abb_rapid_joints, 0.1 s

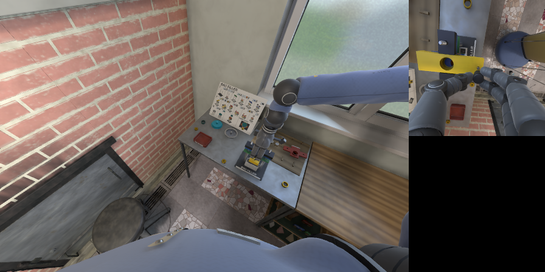R joints 102 52 -116 131 -72 -3 14, 550 -264 1036, -3 2 -100, -89 46 4, 11, tips 0 -18 176, 15 16 178, -15 16 178. Torso joints 858. Base. Head 2 50. Camera 133 -5 1669, 64 3 -77, 4 -100 0
MoveAbsJ [101.9,51.9,-115.7,130.7,-72.2,-3.2,13.8], vmax, fine, tool0;
g_MoveTo 11.5;
Set_thumb [0.0,-17.9,176.1];
Set_index [15.2,16.3,178.2];
Set_middle [-15.2,15.9,178.2];
Set_torso [857.9];
Set_base [0.0,0.0,0.0];
Set_head [2.0,50.0];

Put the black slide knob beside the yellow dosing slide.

MoveAbsJ [101.4,53.1,-116.1,131.2,-71.8,-4.5,13.5], vmax, fine, tool0;
g_MoveTo 0.0;
Set_thumb [0.0,-5.4,171.2];
Set_index [15.2,5.5,174.2];
Set_middle [-15.2,5.1,174.2];
